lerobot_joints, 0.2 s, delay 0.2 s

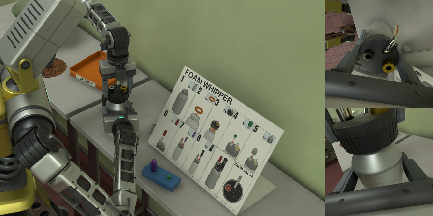R joints 41 33 -65 120 73 -26 160, 351 100 107, 13 97 -18, 99 -14 0, 78. L joints 119 35 -100 116 115 -86 -10, 351 97 183, 0 0 -100, 100 3 0, 71. Torso joints 426. Base. Camera -15 -1306 1262, 28 74 -62, 95 -31 5
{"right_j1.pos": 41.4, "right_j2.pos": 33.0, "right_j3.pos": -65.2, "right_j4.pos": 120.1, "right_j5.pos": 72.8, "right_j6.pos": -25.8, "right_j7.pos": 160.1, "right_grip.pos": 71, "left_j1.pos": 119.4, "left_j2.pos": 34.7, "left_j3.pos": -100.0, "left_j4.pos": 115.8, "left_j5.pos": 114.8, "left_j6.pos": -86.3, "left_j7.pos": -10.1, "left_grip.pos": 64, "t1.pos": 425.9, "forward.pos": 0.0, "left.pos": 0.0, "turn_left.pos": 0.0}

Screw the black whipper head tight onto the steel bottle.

{"right_j1.pos": 41.6, "right_j2.pos": 32.9, "right_j3.pos": -65.2, "right_j4.pos": 120.1, "right_j5.pos": 72.9, "right_j6.pos": -26.0, "right_j7.pos": 160.2, "right_grip.pos": 62, "left_j1.pos": 114.1, "left_j2.pos": 35.0, "left_j3.pos": -94.2, "left_j4.pos": 115.7, "left_j5.pos": 112.0, "left_j6.pos": -90.4, "left_j7.pos": -59.6, "left_grip.pos": 57, "t1.pos": 425.5, "forward.pos": -0.2, "left.pos": -0.1, "turn_left.pos": 0.0}
